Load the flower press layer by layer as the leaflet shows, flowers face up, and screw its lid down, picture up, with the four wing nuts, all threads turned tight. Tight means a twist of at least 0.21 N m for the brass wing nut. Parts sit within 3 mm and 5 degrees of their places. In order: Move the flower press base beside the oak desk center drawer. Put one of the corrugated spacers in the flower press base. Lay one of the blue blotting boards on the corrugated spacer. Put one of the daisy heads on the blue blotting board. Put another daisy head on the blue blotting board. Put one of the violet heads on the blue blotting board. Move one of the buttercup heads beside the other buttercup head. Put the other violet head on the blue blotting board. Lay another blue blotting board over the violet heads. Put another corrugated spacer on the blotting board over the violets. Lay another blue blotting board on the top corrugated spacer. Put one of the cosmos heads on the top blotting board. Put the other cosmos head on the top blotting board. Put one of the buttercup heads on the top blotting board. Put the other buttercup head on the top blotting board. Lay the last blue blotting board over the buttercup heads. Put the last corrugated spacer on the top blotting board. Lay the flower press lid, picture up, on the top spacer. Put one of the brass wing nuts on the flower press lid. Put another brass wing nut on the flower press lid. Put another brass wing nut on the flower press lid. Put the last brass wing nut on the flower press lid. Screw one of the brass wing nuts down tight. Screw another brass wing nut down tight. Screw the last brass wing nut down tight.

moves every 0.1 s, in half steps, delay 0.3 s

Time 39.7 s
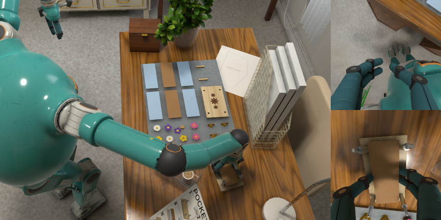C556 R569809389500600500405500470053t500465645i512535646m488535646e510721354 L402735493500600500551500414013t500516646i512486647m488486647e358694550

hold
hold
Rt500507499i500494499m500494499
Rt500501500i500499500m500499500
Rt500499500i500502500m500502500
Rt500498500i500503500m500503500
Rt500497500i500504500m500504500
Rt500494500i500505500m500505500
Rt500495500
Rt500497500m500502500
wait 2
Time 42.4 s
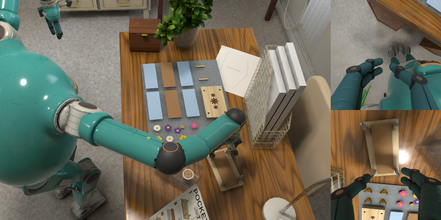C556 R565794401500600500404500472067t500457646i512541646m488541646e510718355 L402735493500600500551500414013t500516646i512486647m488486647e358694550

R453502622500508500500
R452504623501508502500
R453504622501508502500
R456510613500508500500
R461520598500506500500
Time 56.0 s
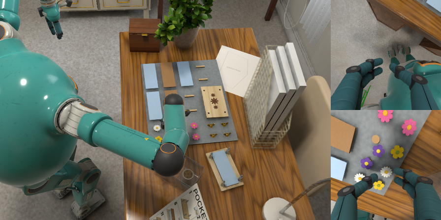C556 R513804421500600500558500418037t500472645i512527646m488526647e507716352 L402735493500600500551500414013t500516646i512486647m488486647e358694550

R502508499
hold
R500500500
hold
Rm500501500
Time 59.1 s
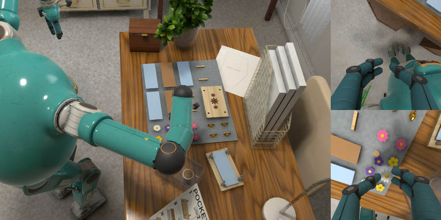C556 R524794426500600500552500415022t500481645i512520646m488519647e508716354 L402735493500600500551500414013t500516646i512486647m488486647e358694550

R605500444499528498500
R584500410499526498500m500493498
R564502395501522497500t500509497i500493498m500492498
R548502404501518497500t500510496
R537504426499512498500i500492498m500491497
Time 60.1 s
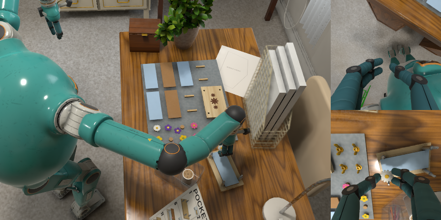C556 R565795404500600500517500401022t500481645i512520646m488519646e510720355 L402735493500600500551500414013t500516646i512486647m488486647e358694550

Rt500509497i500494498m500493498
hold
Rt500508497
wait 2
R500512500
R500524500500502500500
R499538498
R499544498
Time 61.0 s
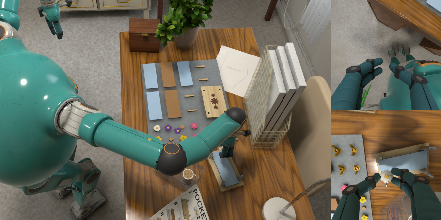C556 R565795403500600500517500401022t500480645i512520646m488519646e510720355 L402735493500600500551500414013t500516646i512486647m488486647e358694550

R499540498e503508505
R500530500
R501518502
R500512500
R499506498
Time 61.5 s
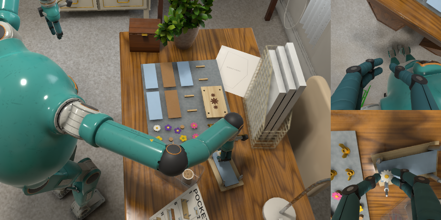C556 R565804403500600500516500401022t500480645i512520646m488519646e511723356 L402735493500600500551500414013t500516646i512486647m488486647e358694550

hold
hold
Rt500510497
hold
hold
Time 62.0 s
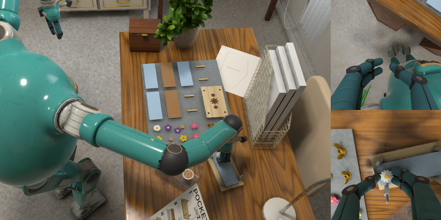C556 R565807403500600500516500401022t500480645i512520646m488519646e511724356 L402735493500600500551500414013t500516646i512486647m488486647e358694550

hold
Rt500505498i500497499m500496499
Rt500500499i500499500m500499500
Rt500498500i500501500m500502500
Rt500498500i500503500m500503500
Rt500497500i500504500m500505500
Rt500497500i500504500
Ri500501500m500504500
Rm500503500
Rm500503500
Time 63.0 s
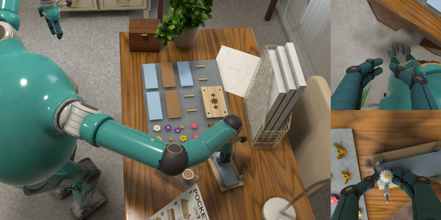C556 R565807403500600500516500401027t500477645i512523646m488521646e511724356 L402735493500600500551500414013t500516646i512486647m488486647e358695550

hold
R500492500
R501478502m500501501
R499458506500506500500t500499500m500500501
R494438512500514500500i500501500m500499500
R482438534500530500500
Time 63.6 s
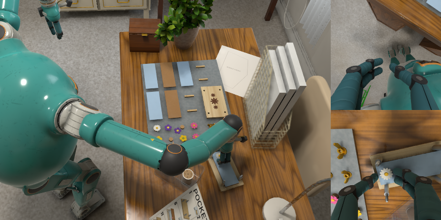C556 R565806403500600500516500401033t500475645i512524646m488526646e511724356 L402735493500600500551500414013t500516646i512486647m488486647e358695550

R468462566500556500500
R459486584500572500500
R456496581500578500500
R455500572500578500500
R453502566501580502500
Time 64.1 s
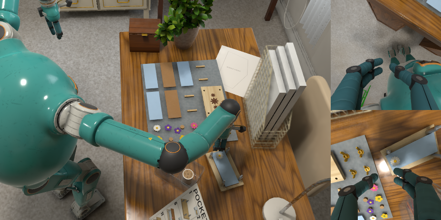C556 R560794413500600500485500401033t500474646i512525646m488525646e511721357 L402735493500600500551500414013t500516646i512486647m488486647e358694550

R452502560501580502500
R449500552500578500500e511502519
R443500544500578500500e506500515
R438500538502580499500
R433502527500580500500
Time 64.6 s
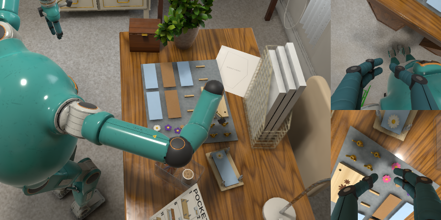C556 R548793430500600500428500431034t500474646i512525646m488525646e515726363 L402735493500600500551500414013t500516646i512486647m488486647e358695550

R431500516501580502500
R427500504501578502500
R426500491500578500500
R421502484500580500500
R419502481501580502500
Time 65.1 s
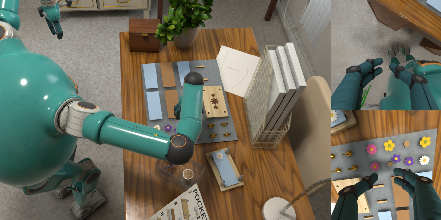C556 R531793438500600500400500497034t500474646i512525646m488525646e516726366 L402735493500600500551500414013t500516646i512486647m488486647e358694550

R417510482501576502500
R419522485500570500500
R436530491500556500500
R460530498501538502500
R482522503501520502500
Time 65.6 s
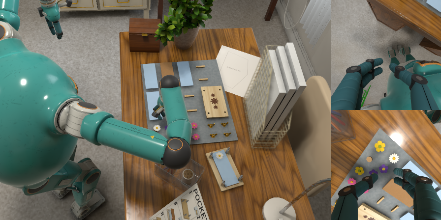C556 R510794434500600500423500564034t500474646i512525646m488525646e513722361 L402735493500600500551500414013t500516646i512486647m488486647e358694550

R494510502
hold
hold
hold
hold
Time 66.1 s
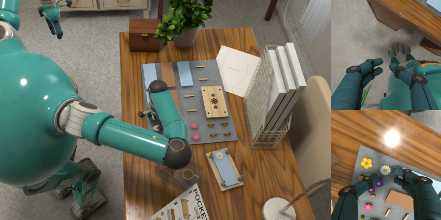C556 R500800433500600500446500584034t500474646i512525646m488525646e514725362 L402735493500600500551500414013t500516646i512486647m488486647e358694550

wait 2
R503510498500482500500t500497500i500503500m500502500
R503518498498464501500e504502502
R503522498498454501500t500498500m500502500e503504505
R503520501500454500500
R503526501500464500500
R502526499500478500500
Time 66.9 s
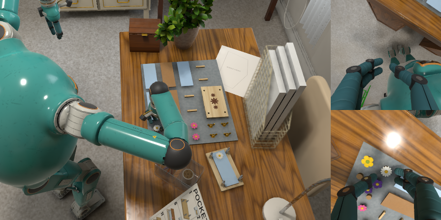C556 R500803433500600500432500574038t500472646i512527646m488527646e514726362 L402735493500600500551500414013t500516646i512486647m488486647e358694550

R502522499500490500500
R500514500
R498508501
hold
hold
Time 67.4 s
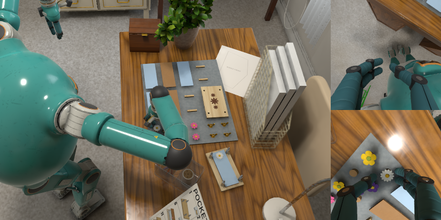C556 R501809433500600499417500556039t500472646i512528646m488527646e515728363 L402735493500600500551500414013t500516646i512486647m488486647e358694550

hold
hold
Rm500501501
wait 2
Rt500505500i500496500m500496500
Rm500495500
Rt500505500i500496500
Rt500505500i500496500m500495500
Rt500504500i500496501m500495500
Rt500503500i500496501m500494500
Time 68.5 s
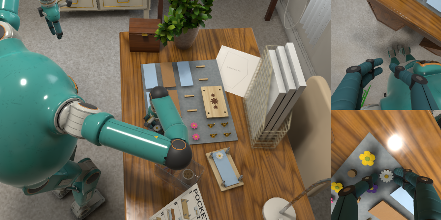C556 R501809433500600500417500556033t500475646i512525646m488526647e515729363 L402735493500600500551500414013t500516646i512486647m488486647e358694550

R503502498t500504499i500498500m500496499
Rt500513495i500491496m500488496
Rt500521491i500485494m500484494
Rt500517493i500486495m500488496
Rt500515494i500487496
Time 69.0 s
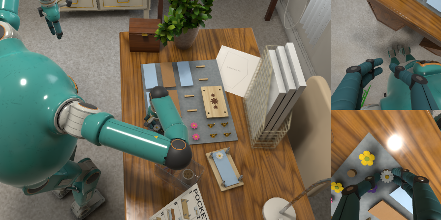C556 R500809433499600500417499555026t500479646i512521647m488524647e515729363 L402735493500600500551500414013t500516646i512486647m488486647e358694550

Ri500488496
Rt500514495m500489497
Rt500513495m500490497
R500494500i500489496
R500482500i500489497
R503464501t500513495
R506444498500502500500
R530438487500508500500m500491498
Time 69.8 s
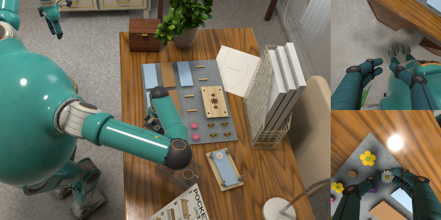C556 R501809433500600500417500556021t500482645i512520646m488521646e515729363 L402735493500600500551500414013t500516646i512486647m488486647e358694550

R566444472500512500500t500512496i500490497
R595460459500516500500
R611480450500518500500
R615494445500520500500t500511496m500492498
R612500440500522500500t500510496i500491497
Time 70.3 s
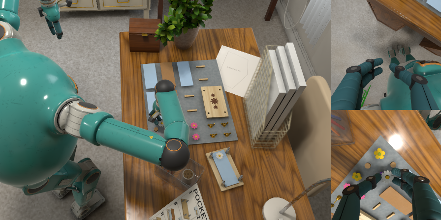C556 R508796430500600500420500560021t500482645i512520646m488521646e511719357 L402735493500600500551500414013t500516646i512486647m488486647e358694550

R607500433499524498500t500509497i500492498m500493498
R604500426499524498500
R597498419501522497500
R590498411501522497500t500508497m500494498
R585500405499522498500i500493497
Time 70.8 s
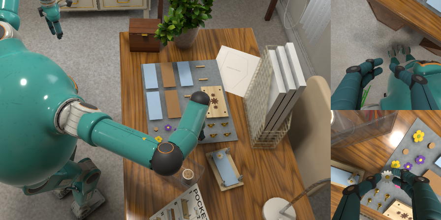C556 R538793415499600500433499574021t500482645i512520646m488521647e506713351 L402735493500600500551500414013t500516646i512486647m488486647e358694550

R580500401499520498500
R569502406499516498500i500493498
R560502417499514498500t500509497i500492498
R544504438499510498500t500510496i500491498m500492498
R529508461499506498500
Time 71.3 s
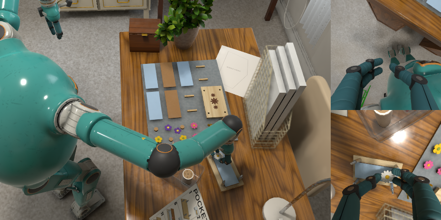C556 R560793394499600500448499585022t500482645i512520646m488521646e504711350 L402735493500600500551500414013t500516646i512486647m488486647e358694550

R515510480
R507504493m500493498
R502500499
hold
hold
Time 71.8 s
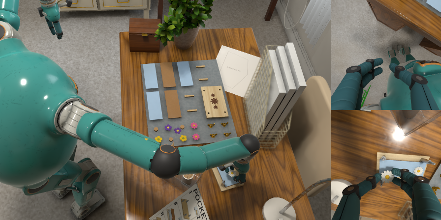C556 R573795377500600500457500590022t500482645i512520646m488521646e506715350 L402735493500600500551500414013t500516646i512486647m488486647e358694550

hold
Rt500509497i500492497
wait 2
R502512499500514500500
R503524498500528500500
R502536499501524502500
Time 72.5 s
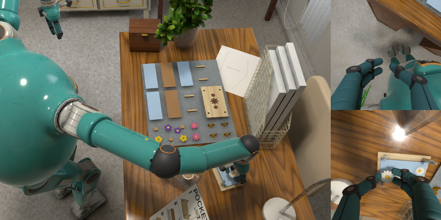C556 R573795376500600500456500590022t500482645i512520646m488521646e506715350 L402735493500600500551500414013t500516646i512486647m488486647e358694550

R502542499500512500500
R500540500
R499532498
R499520498500500500500
R500512500
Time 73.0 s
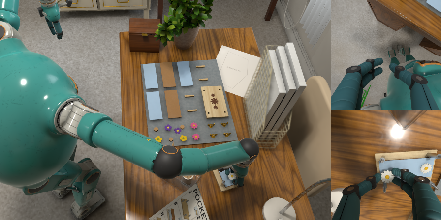C556 R574802376500600500471500596022t500482645i512520646m488521646e508718351 L402735493500600500551500414013t500516646i512486647m488486647e358694550

R500506500
hold
R500500500
hold
hold
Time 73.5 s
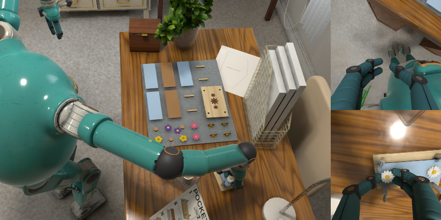C556 R574807376500600500471500596022t500482645i512520646m488521646e508721352 L402735493500600500551500414013t500516646i512486647m488486647e358694550

hold
hold
Rt500505498i500496499m500496499
Rt500499500i500499500m500499500
Rt500499500i500501500m500502500
Rt500498500i500503500m500503500
Rt500497500i500504500m500504500
Rm500503500
Rt500496500m500501500
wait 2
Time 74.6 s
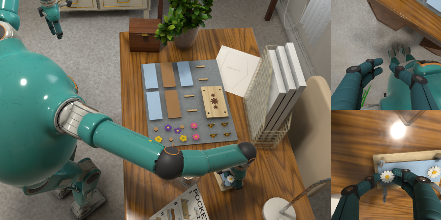C556 R574807376500600500471500596028t500479645i512523646m488524647e508721352 L402735493500600500551500414013t500516646i512486647m488486647e358694550

Rt500499500
R500492500t500499500
R500478500
R496456505500498500500
R488436511500492500500
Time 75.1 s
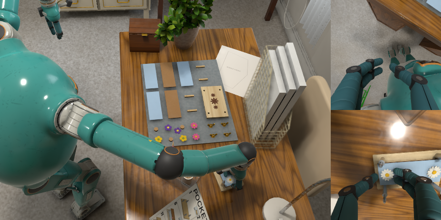C556 R573807376500600500471500596033t500475645i512525646m488525647e508721352 L402735493500600500551500414013t500516646i512486647m488486647e358694550

R467438533500478500500
R437462563501460502500
R415486585501444502500
R407496591498434501500
R407500591498426501500
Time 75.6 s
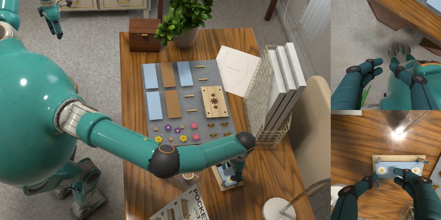C556 R568794381500600500460500592034t500474645i512525646m488525647e505713350 L402735493500600500551500414013t500516646i512486647m488486647e358694550

R407502591501422502500
R406502592501422502500
R406502592501422502500
R407502594499424503500
R406504592499428503500e535542529
